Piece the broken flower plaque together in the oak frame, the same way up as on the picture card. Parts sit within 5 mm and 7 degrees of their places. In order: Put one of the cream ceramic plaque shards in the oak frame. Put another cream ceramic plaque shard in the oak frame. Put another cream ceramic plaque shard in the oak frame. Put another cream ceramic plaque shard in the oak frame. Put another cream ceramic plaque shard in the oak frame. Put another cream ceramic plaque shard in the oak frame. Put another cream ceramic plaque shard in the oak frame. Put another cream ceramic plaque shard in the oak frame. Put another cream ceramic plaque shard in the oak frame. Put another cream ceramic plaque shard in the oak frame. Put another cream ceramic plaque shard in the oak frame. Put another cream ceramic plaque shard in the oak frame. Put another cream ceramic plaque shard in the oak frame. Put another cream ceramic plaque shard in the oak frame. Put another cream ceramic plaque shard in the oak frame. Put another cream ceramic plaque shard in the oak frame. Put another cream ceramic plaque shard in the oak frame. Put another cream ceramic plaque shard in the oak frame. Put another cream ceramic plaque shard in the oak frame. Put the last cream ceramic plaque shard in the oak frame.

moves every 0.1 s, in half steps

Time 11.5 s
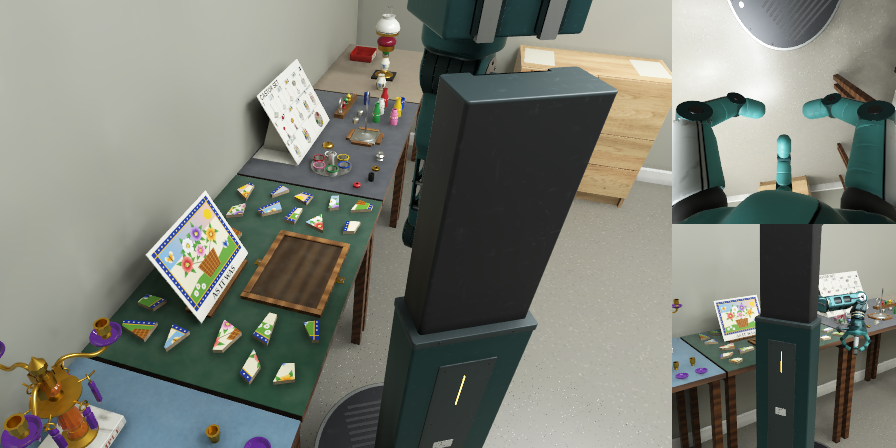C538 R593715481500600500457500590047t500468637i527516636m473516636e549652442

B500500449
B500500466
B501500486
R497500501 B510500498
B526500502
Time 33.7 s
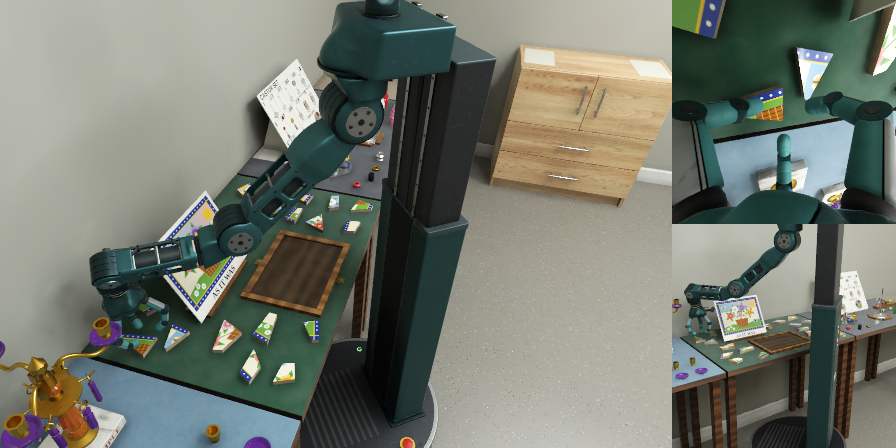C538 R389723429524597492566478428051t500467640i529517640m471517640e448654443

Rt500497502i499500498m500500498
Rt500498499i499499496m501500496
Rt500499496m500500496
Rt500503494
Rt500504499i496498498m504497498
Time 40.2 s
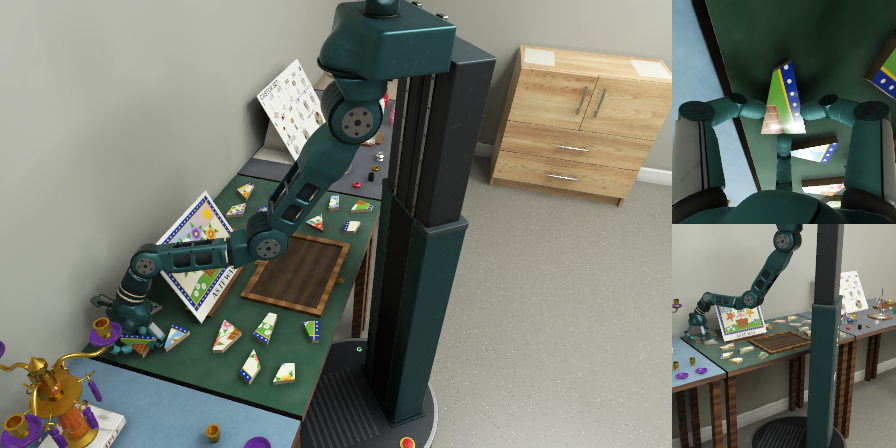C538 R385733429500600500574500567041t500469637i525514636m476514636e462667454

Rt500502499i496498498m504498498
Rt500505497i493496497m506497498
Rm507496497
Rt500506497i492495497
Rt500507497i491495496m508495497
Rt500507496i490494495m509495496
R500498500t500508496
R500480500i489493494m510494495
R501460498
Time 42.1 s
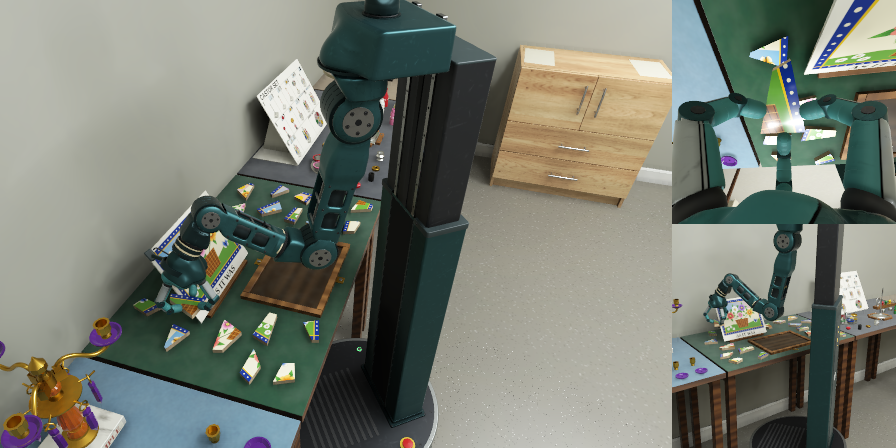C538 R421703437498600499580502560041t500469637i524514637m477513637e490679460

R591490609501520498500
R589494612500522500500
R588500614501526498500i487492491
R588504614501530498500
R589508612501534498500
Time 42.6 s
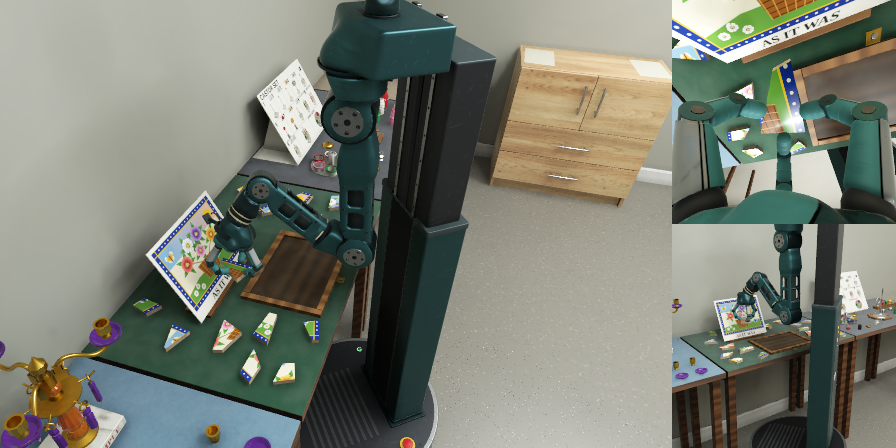C538 R443702465497600498591503540041t500469637i524514637m477513637e514680463

R590512610502540501500
R590518606502546501500
R591522600503552499500
R596530593503562499500
R598536585503572499500
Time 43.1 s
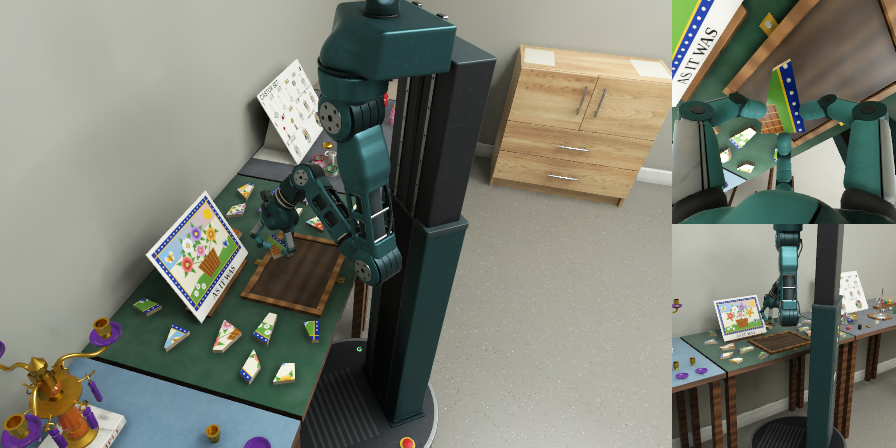C538 R467708490496600500600504496041t500469637i524514637m477513637e524677444

R597542565501578498500
R590544543501580498500
R581546521503582499500
R572548503503582499500
R561550486503576499500
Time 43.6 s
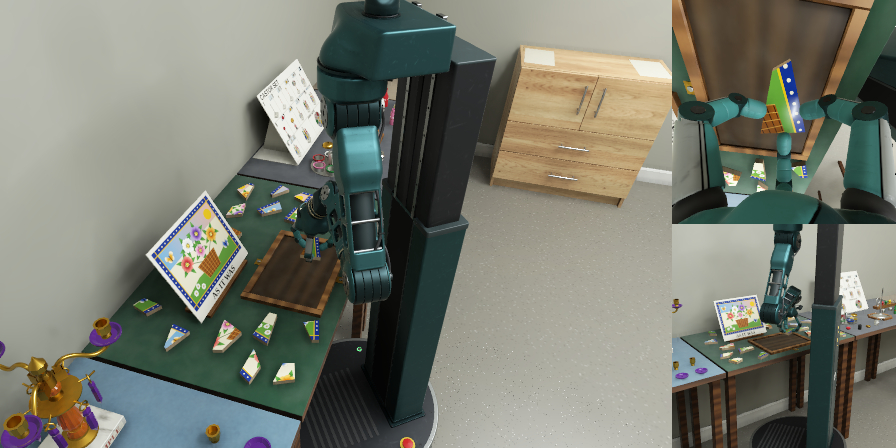C538 R486717498496600502578504438041t500469637i524514637m477513637e517669422

R551550479501566498500
R537540480501550498500
R523528485501532498500
R511516492503516499500
hold
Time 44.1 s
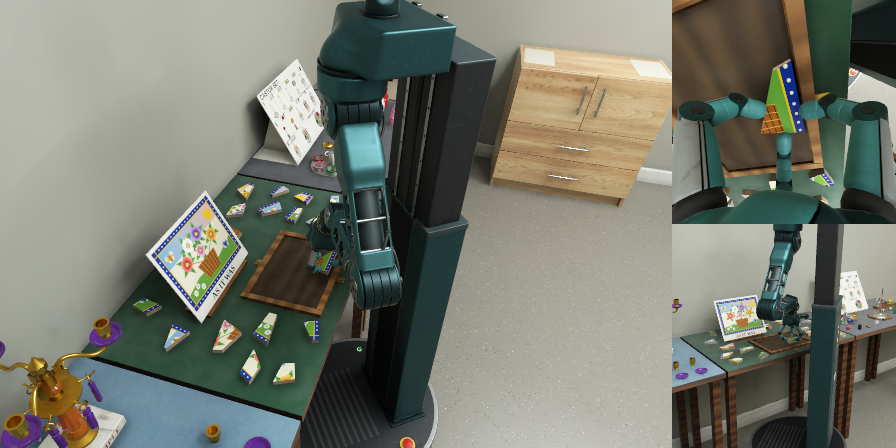C538 R494726494498600503548504413041t500469637i524514637m477513637e520663413

R502502501501500498500i487491491
hold
hold
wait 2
R500502500495500497500i487491491
R500506500492500494500i487491490
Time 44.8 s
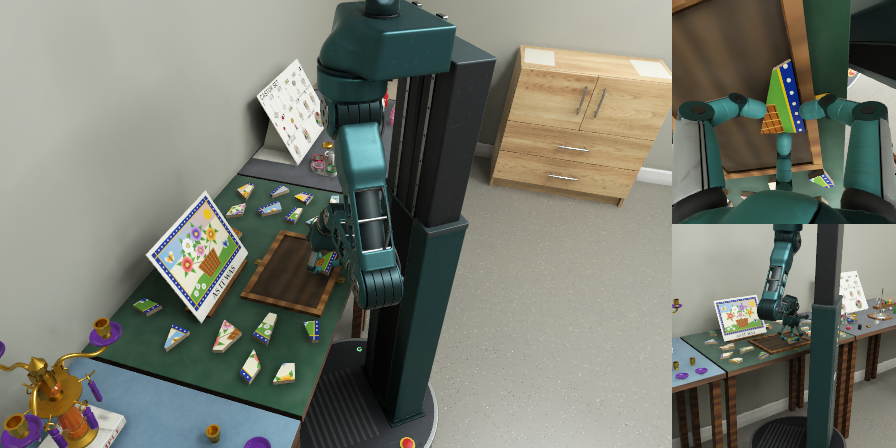C538 R494727494499600502549503413041t500469637i524514637m477513637e521663414

R500510500i487491490
R502512501t500509496i487491491
R500514500i487491491
R501516498i487491491
R500512500i487491491
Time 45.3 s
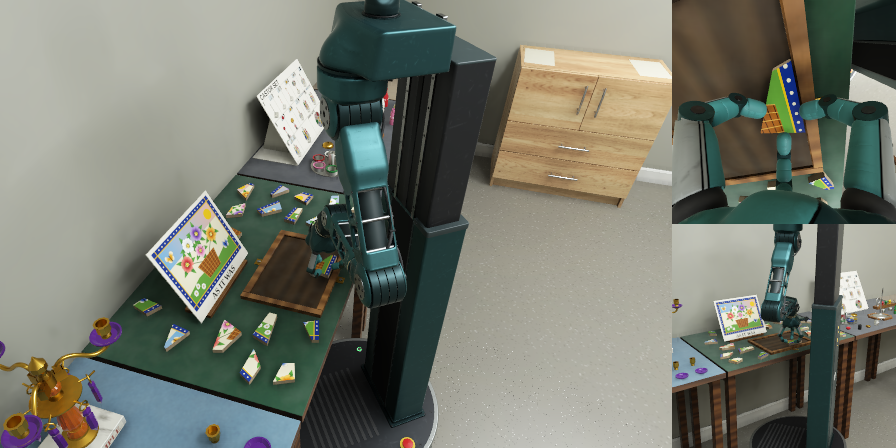C538 R494729494501600500549499413041t500469638i524514637m477513637e523664416

R500510500i487491491
Ri487491491
Ri487491491
Ri487491491
Ri487491491
Rt500507496i490493493m509495495
Rt500502499i496497498m503498499
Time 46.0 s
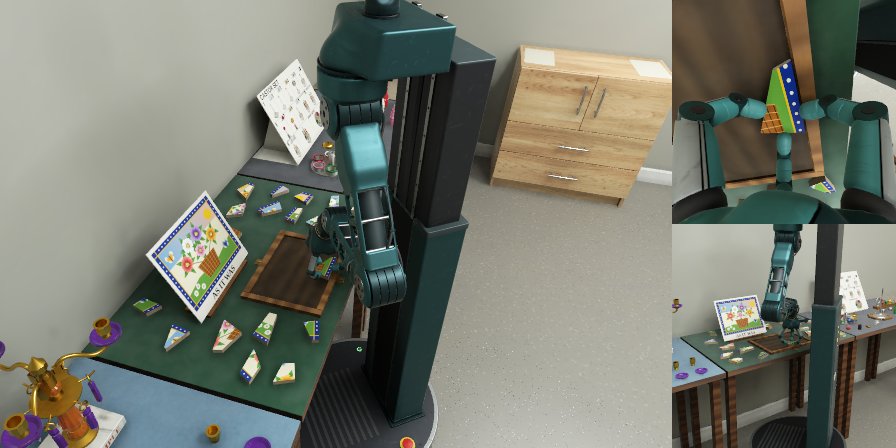C538 R494731494501600500549499413041t500469638i524514637m477513637e523664416

Rt500499500i501500500m499500500
Rt500498500i501501500m499501500
Rt500497500i502501500m498501500
Rt500498500i503502500m496502500
Rt500500499
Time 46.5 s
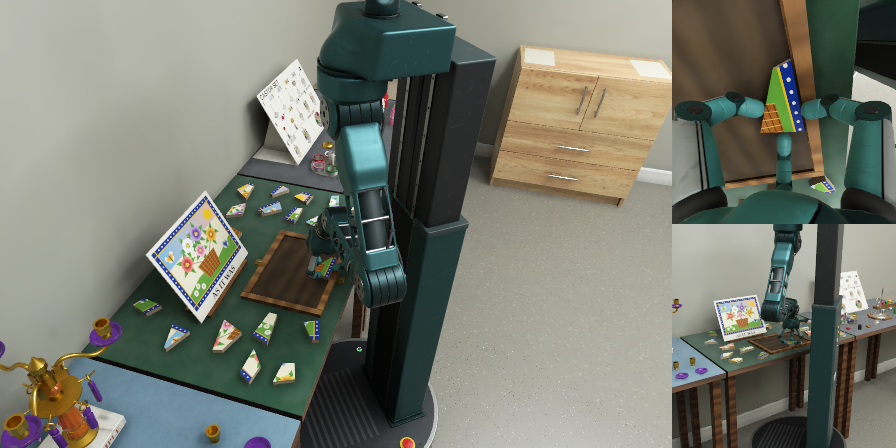C538 R494731494501600500549500413046t500467637i527515637m474515637e523664416

Rt500501499
hold
Rt500501500
Rt500501500
Rt500500499m499500500
R500492500t500499500
R499484502t500498502i502501502m498501502
R488482510500496500500
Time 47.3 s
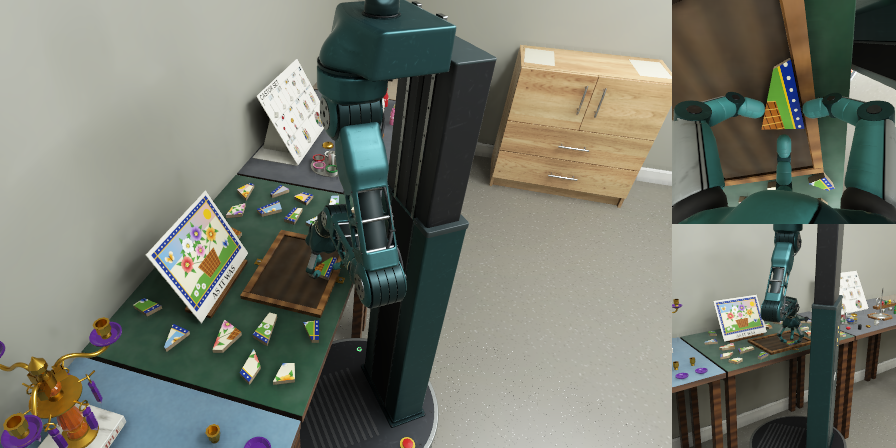C538 R494729494501600500549499413049t500467638i528516638m471516638e523664416

R473486522500490500500
R446488545500478500500
R424492567500470500500
R408494577497464501500
R402494578497462501500
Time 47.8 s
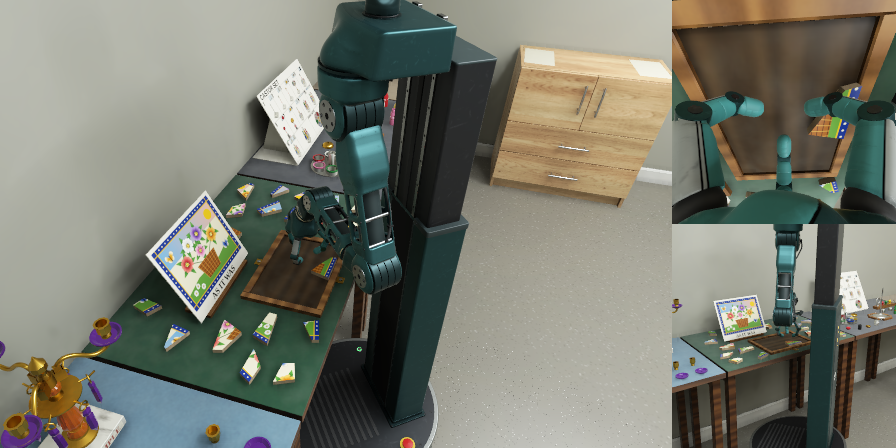C538 R477727508501600500568499426051t500466638i529517639m471517639e523674435

R400494577500460500500
R400494577502458501500
R400496575499456502500
R399498572499456502500
R393500565499456502500
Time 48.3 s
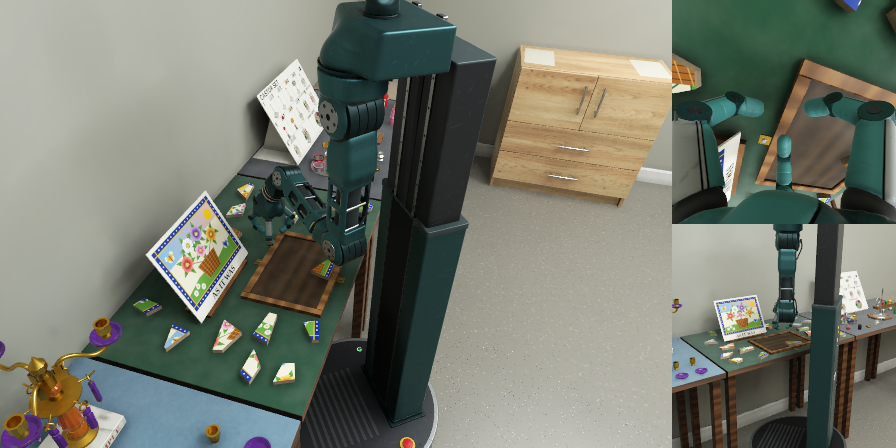C538 R451726527501600500590499457051t500466638i529517639m471517639e506681464

R389500556501456503500
R384502543501456503500
R387506528501460503500
R406508513499470502500
R431508503499480502500
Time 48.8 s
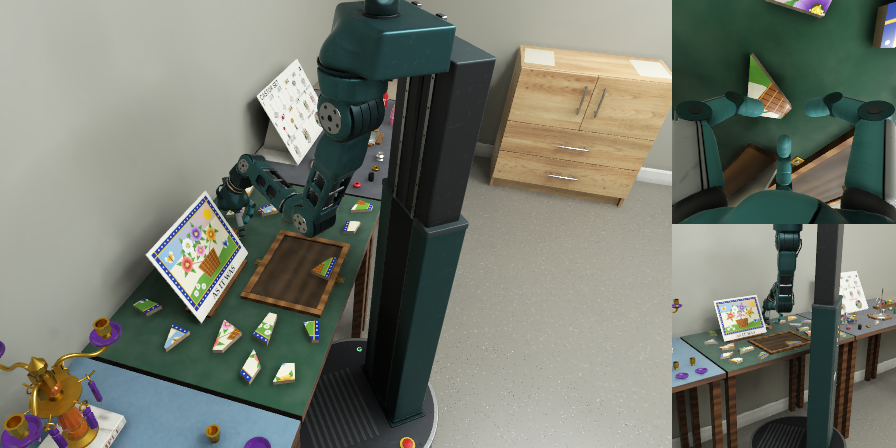C538 R426727535501600500599499487051t500466638i529517639m471517639e488676485

R458506499501488503500
R476504499501494503500
R490502497
hold
R500500500500500500500
hold
